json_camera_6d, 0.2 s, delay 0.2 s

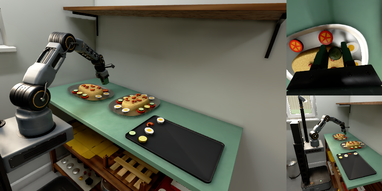R -303 -110 1253, 16 80 58, 73 31 -62, 34. Base. Camera 495, 8 -92 -38
{"arm": {"position": [-0.303, -0.110, 1.253], "rotation": [0.668, -0.524, 0.529, 0.727, 0.305, -0.615], "gripper": 0.034}, "base": [0.000, 0.000, 0.000]}

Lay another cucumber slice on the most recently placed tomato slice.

{"arm": {"position": [-0.379, -0.142, 1.336], "rotation": [0.565, -0.563, 0.603, 0.816, 0.274, -0.509], "gripper": 0.033}, "base": [0.000, 0.000, 0.000]}
